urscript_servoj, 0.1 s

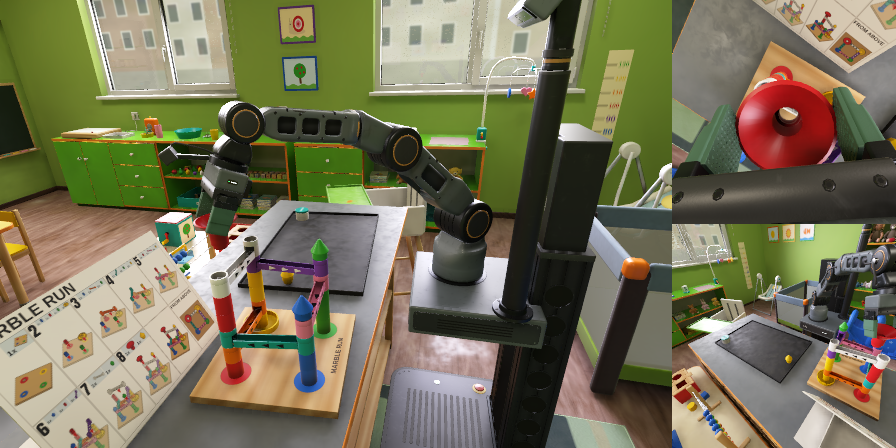R joints -41 40 42 2 74 -3, 537 417 357, 30 29 -91, 69 -72 0, 77. Torso joints 444. Base. Camera 145 996 624, 24 -89 -40, -97 -24 -4
servoj([-0.7099, 0.6918, 0.7293, 0.0274, 1.2899, -0.0540])
rq_move(46)
set_torso([0.444])
set_base([0.000, 0.000, 0.0000])

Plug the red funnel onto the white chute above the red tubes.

servoj([-0.7161, 0.6793, 0.8245, 0.0466, 1.2031, -0.0867])
rq_move(73)
set_base([0.000, 0.000, 0.0002])
